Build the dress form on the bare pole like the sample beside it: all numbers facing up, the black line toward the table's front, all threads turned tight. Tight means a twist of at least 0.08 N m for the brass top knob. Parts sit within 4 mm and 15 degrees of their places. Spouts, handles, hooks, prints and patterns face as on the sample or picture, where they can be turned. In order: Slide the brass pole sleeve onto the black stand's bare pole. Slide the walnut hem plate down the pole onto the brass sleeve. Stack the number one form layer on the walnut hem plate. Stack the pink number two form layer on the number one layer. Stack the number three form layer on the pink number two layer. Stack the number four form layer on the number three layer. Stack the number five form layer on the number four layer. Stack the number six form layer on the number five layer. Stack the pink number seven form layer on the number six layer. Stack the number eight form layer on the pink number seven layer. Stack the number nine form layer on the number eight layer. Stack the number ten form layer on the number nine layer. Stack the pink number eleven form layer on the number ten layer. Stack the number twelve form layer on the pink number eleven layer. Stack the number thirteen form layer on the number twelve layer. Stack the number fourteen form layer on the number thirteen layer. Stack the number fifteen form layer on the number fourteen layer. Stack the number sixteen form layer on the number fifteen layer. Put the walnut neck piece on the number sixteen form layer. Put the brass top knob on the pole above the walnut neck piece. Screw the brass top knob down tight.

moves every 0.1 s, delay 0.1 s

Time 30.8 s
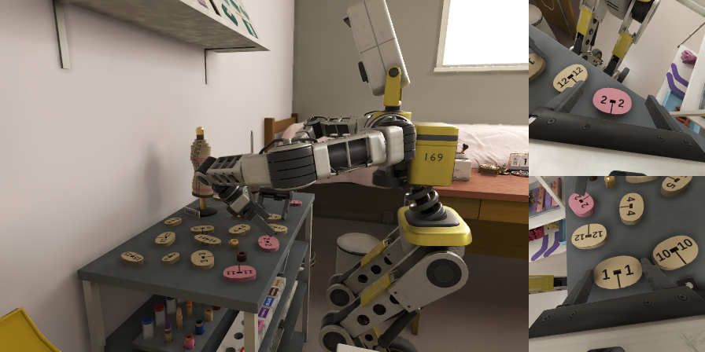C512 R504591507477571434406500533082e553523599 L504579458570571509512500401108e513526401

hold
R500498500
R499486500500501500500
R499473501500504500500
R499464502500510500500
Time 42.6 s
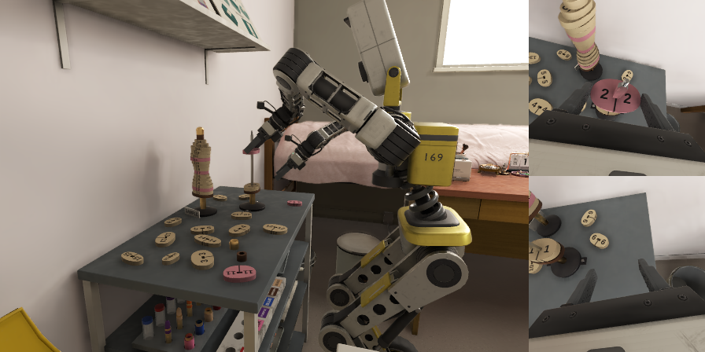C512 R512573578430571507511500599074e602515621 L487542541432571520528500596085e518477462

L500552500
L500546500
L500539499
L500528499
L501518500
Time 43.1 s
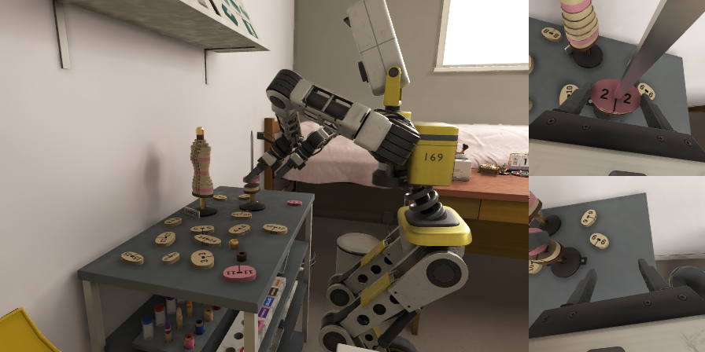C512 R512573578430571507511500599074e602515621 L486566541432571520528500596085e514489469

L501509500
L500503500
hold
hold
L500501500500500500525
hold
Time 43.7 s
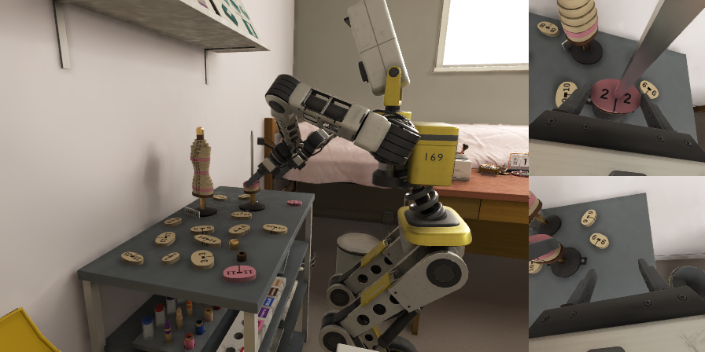C512 R512572578430571507511500599074e602515621 L487570541432570520528500596085e513492470

hold
hold
L506496496500501499500
L516491489e503486492
L520489478499503498500e501481482
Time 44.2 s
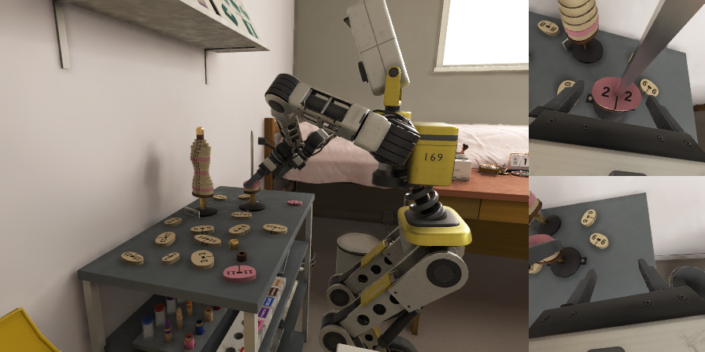C512 R512573578430571507511500599074e602515621 L488569540432571520529500596110e513491470

L515491467498507496500e496481466
L503495457497510494500e492485450
L491500451497512493500e492489439
L484504450497513494492
L482507450497513494500e495507431
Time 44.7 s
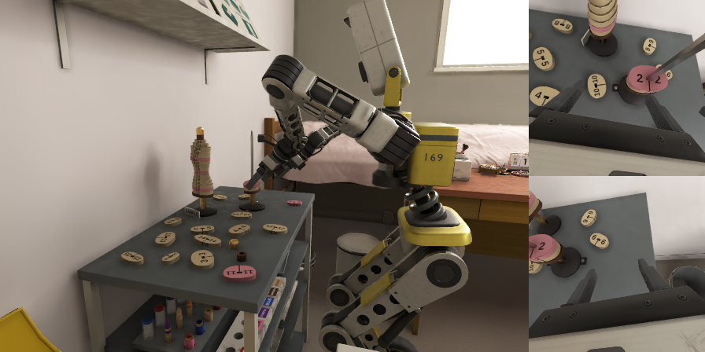C512 R512572578430571507511500599074e602515621 L491566519443577528544500590110e511483449

L481508450497513495485e497522425
L480508450498513496500e503531423
L480509450498513498493e511535426
L480509451499513499500e518538434
L480510451499514500493e525539439
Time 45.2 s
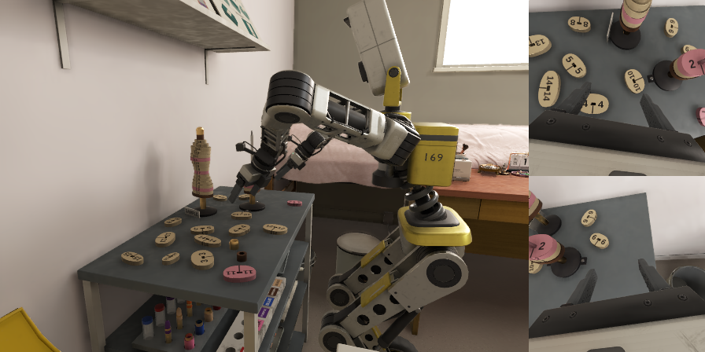C512 R512572578430571507511500599074e602515621 L480571490458582538566499575088e515498403

L479509450500514501500e530533448
L480509450501514502495e533526456
L481508450503514503500
L482508451504514503500
L483506452504514504500e527522477
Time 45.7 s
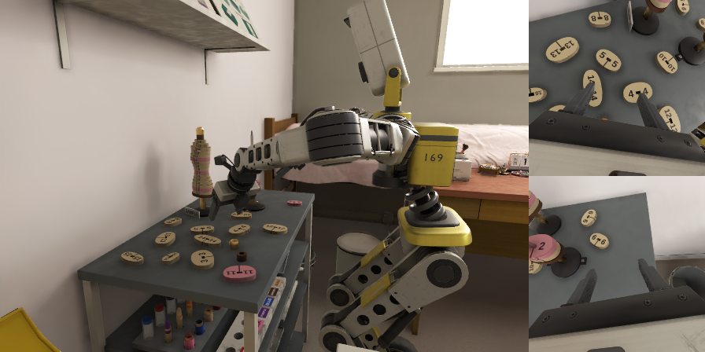C512 R512572578430571507511500599074e602515621 L471575465466580550582499558076e529511383

L483506453504514504500e522520483
L484507452505515503500
L485505457506514503500
L488503465505511503500
L492502477504507502500
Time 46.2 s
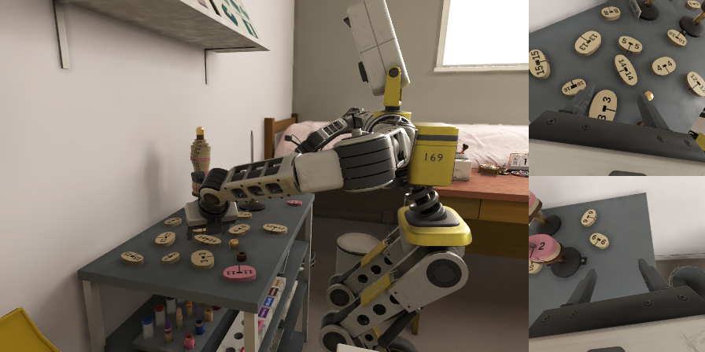C512 R512572578430571507511500599074e602515621 L462578440475573564593500536076e539519375

L496500490502504501500
hold
L500500501
hold
hold
L501510500
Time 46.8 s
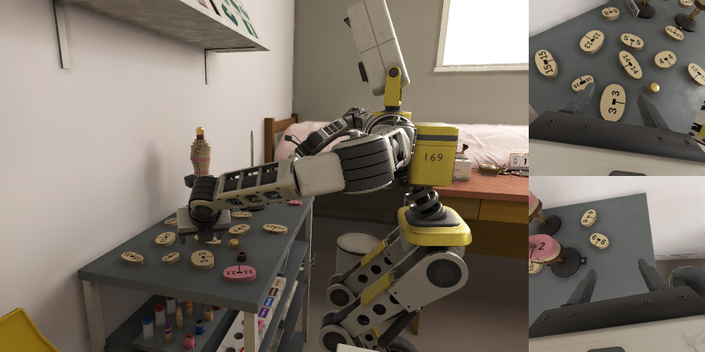C512 R512572578430571507511500599074e602515621 L461579436478571567595500531076e539520376

L501520500
L501525500
L500523501
L500519500
L500513500
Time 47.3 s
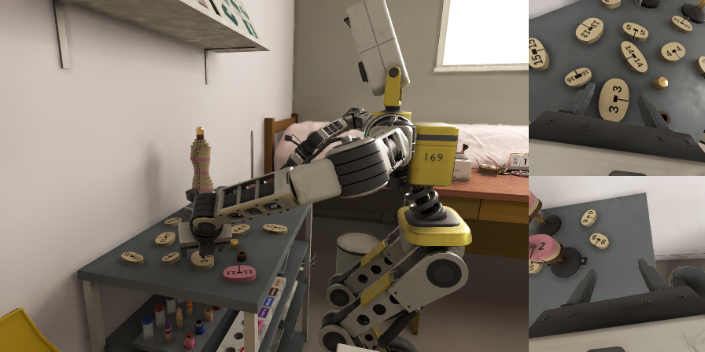C512 R512572578430571507511500599074e602515621 L461588436478571567595500531076e536522377

L500506500
hold
hold
L500500500499500500476
hold
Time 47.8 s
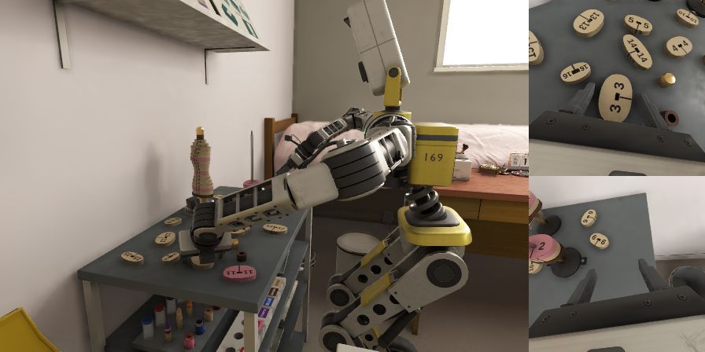C512 R512572578430571507511500599074e602515621 L461591436478571567595500531076e536523378

hold
hold
L500497500
L501486503
L501474507500501500500
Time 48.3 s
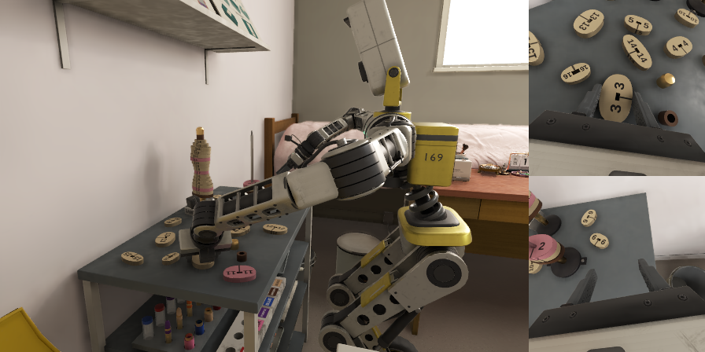C512 R512573578430571507511500599074e602515621 L461590436478571567595500531054e536523378

L503463517500504500500
L504458527500506500500
Re501500500 L505459536500506500500e492488505
L507463540500507500500e487487509
L508465542500507500500
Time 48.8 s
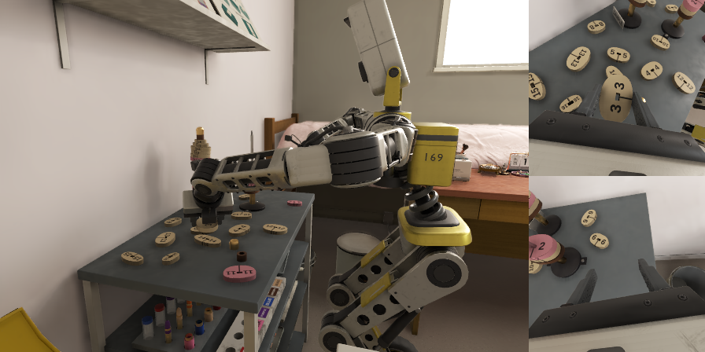C512 R512572578430571507511500599074e602515621 L463570450483571568597500523054e535518378

L509466542501507500500
L510465542501507500500
L512465541500508500500
L512464540500507500500
L513463540501507500500e484481519
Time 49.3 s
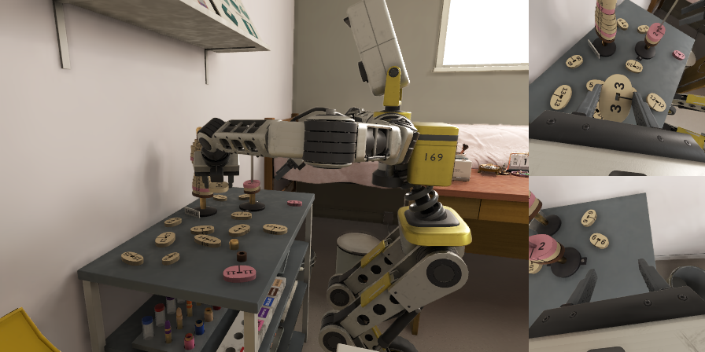C512 R512573578430571507511500599074e602515621 L469551472493571570600500510054e527512384

L514463539501507500500e485480520
L514463538500507500500
L514463538500507500500
L515464538500507500500
L515464539500507500500
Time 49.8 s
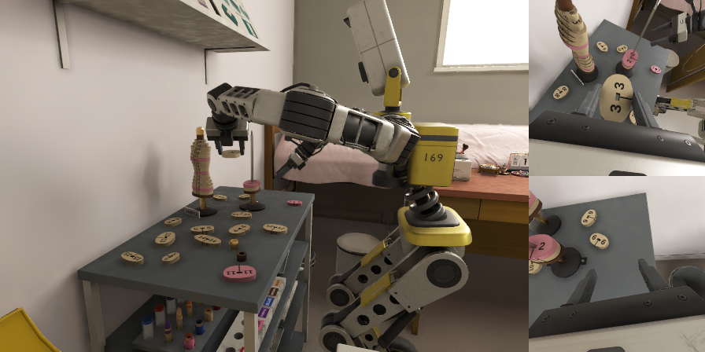C512 R512572578430571507511500599074e602515621 L476531493502571570600500497054e519502396

L515466541500507500500
L514469543501507500500
L513472545501507500500e489481539
L512480548500507500500e490483544
L510489550500507500500e490489547
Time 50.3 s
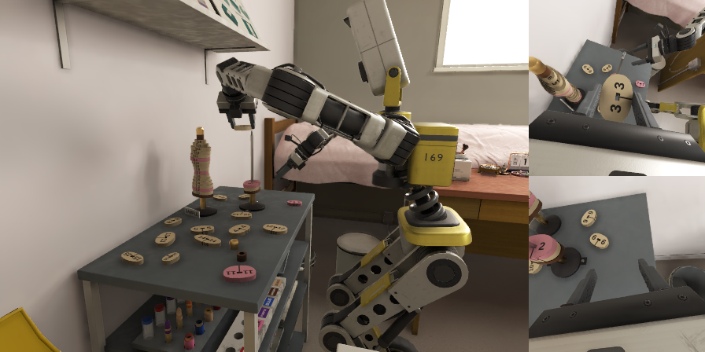C512 R512572578430571507511500599074e602515621 L483515516511571570599500484054e511492414

L508499550500507500500
L507505547501506500500
L506509537501504500500
L504510525501503500500
L502505512
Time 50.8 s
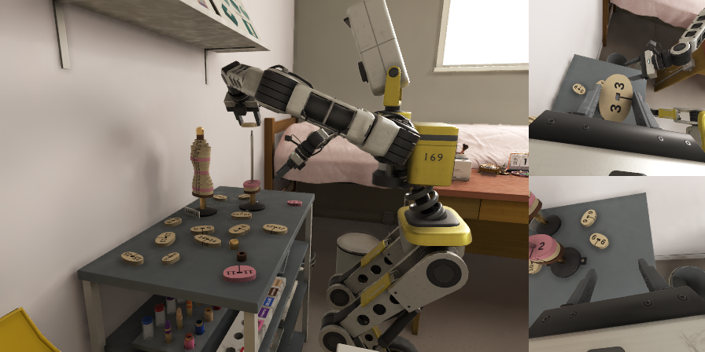C512 R512573578430571507511500599074e602515621 L487516540519571568596500473054e507490437

L501502504
hold
hold
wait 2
L500502500
L501504501
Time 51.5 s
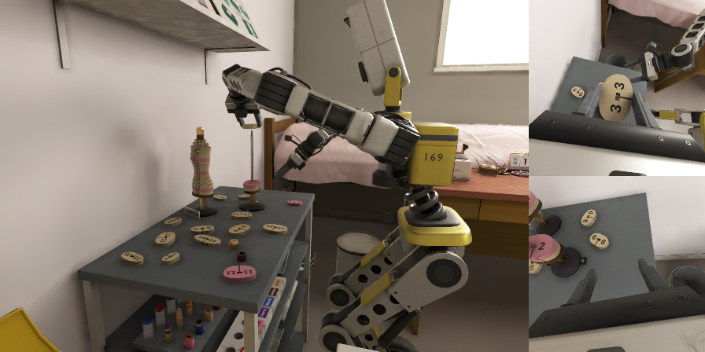C512 R512572578430571507511500599074e602515621 L488517542520571568596500472054e507491440

L501507501
L500508501
L500510500
L500511500
L500513500
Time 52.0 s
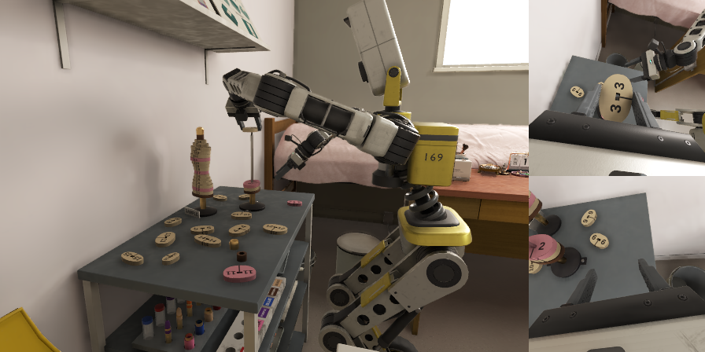C512 R512572578430571507511500599074e602515621 L488520542520571568596500472054e506493440

L500516500
L500524500
L500533499
L500543499e495515498
L500550500
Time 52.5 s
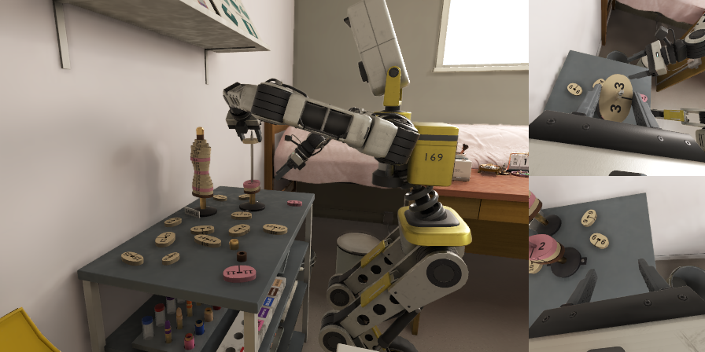C512 R512572578430571507511500599074e602515621 L488532542520571568596500472054e504498438

L500552500
L500550500
L500544500
L500537500
L500527499499500500500
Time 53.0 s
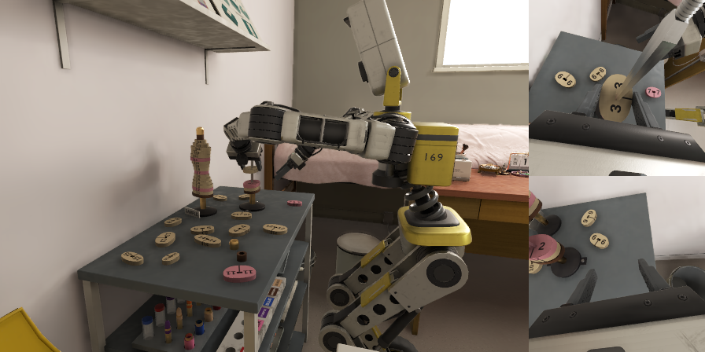C512 R512572578430571507511500599074e602515621 L488558542520570568596500472054e502510438

L500518499
L500509500
hold
hold
L500500500500500500524
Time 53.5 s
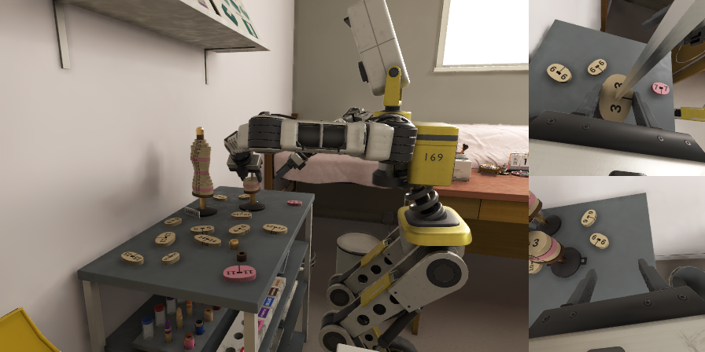C512 R512572578430571507511500599074e602515621 L488567542520571568596500472054e501515438

R500500498501499500500 L499499498
R502501485500495498500 L496494487
R505501469500491497500 L492490475500499500500
R505501456500488496500 L488489463500498500500
R503503448500486495500e460490493 L485492456500497500504e507494462
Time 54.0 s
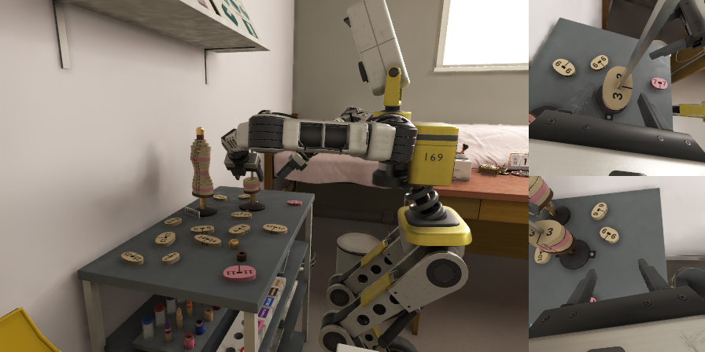C512 R513573569431573501501500600074e599514621 L486564535519571568596500473078e502514433

R499504445500485495500e452488488 L483498453500497500500e509497461
R496505446500484495500e451489484 L483504452500497500504
R492505446501484496500e449493479 L482507453500497500500
R489506447501484497500e450495474 L482508454500496500504
R486506448500484498500e455497473 L482509454500496499500
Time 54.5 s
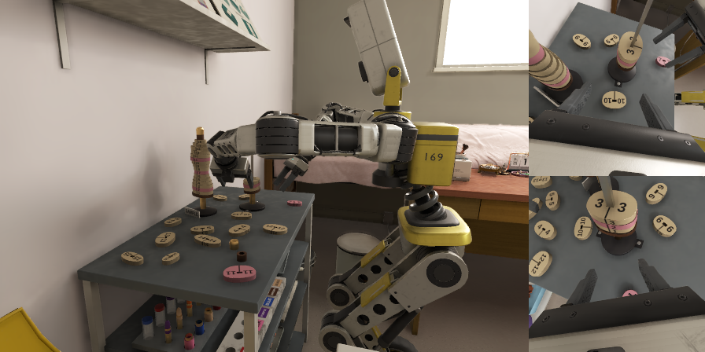C512 R511576537441579482470499595074e568509611 L476565507514571569598501480090e508515410

R484506449500484499500e459499471 L482509453500497499500
R481506450499484500500e463501470 L481509453499497500500
R479505451499483501500e467500469 L482509454499496500500
R476503452499483502500e470500467 L483509455500496500500
R474502453498483503500e474500468 L483509457500497500503
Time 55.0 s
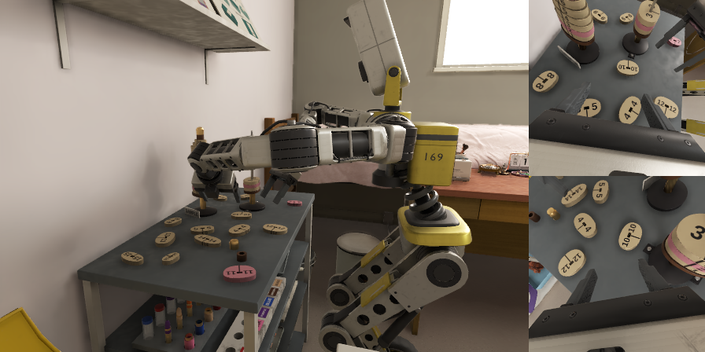C512 R502578513449579466445500584074e552508597 L467569484510571570599500486090e514517399

R472501454497483503500e477502468 L486507465500498500500
R470501456497483503500e479499466 L490505474500498500500
R470501458496483504500e481497464 L494503485
R470499462496484504500e484496464
R474498470496487503500
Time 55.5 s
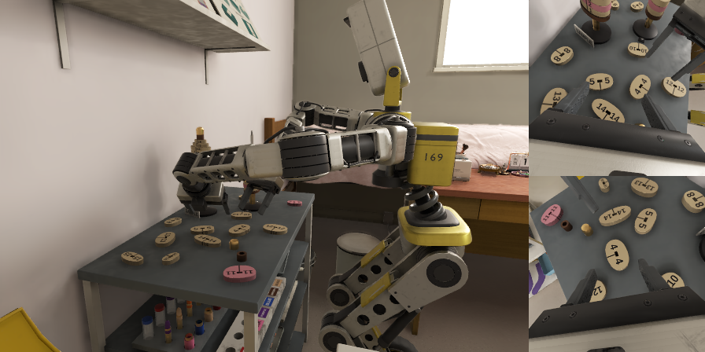C512 R486579486460574446420500560074e538507574 L462572469507571570599500490093e518520393

R479498478496490503500
R488499488
R496500497499498501500
hold
hold
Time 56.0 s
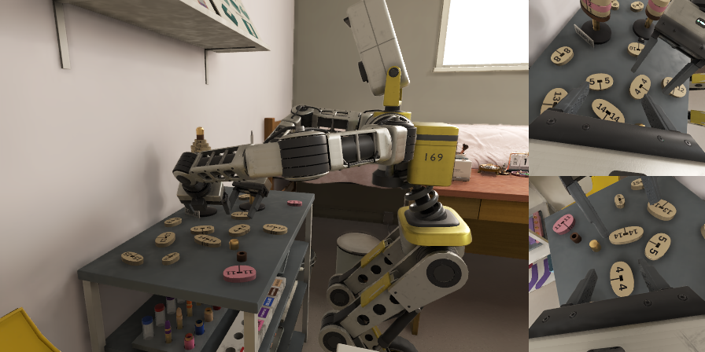C512 R480579480463570439415500552074e535512569 L462572470507571570599500490093e518520393

R499510501501500500500
R499519501
R500524501
R500523501e498510495
R500519501
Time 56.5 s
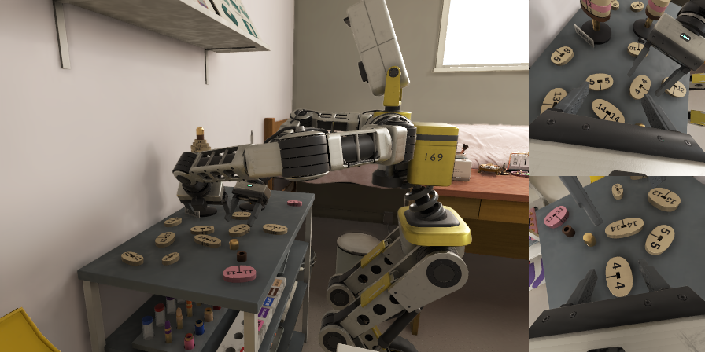C512 R480587480463571440415500552074e535515568 L462572470507571570599500490093e518520393

R500512500
R500506500
R500502500
hold
R500500500500500500475
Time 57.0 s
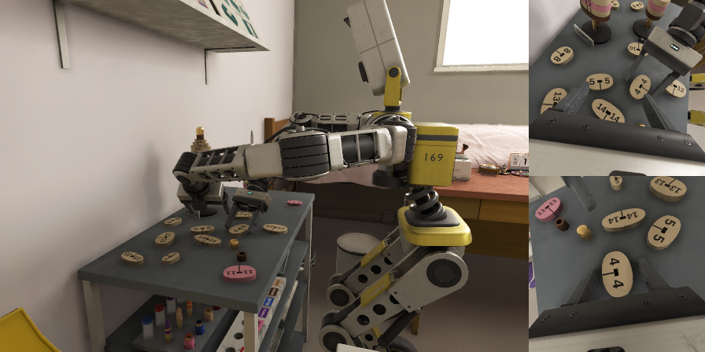C512 R480591480463571440415500552074e534518567 L462572470507571570599500490093e518520393

hold
hold
hold
R500498500
R501487501
R502474503
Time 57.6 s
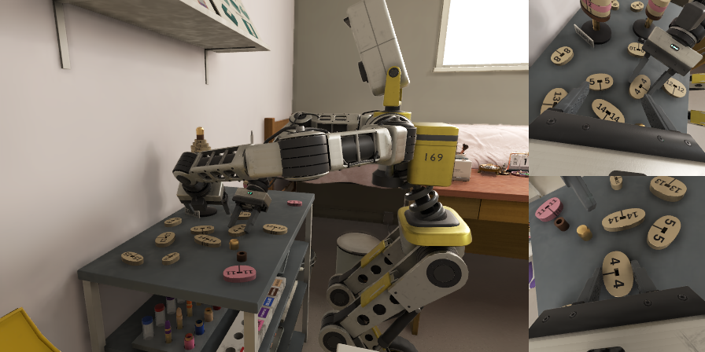C512 R480591480463571440415500552050e534518567 L462572470507571570599500490093e518520393

R505462508500498500500
R509456512500497500500
R512453516500496500500
R514454519500495500500
R514455521500495500500
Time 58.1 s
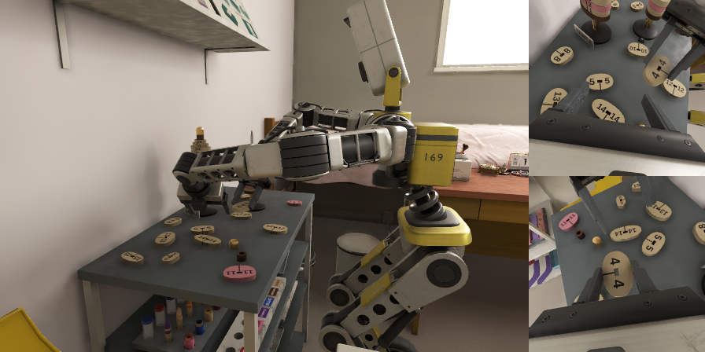C512 R483571485465571439413500549050e539508576 L462572470507571570599500490093e518520393

R513456522500496499500
R510456523500496499500
R508455524500495500500
R506455524500495500500e516490517
R503455524500496500500e515488513
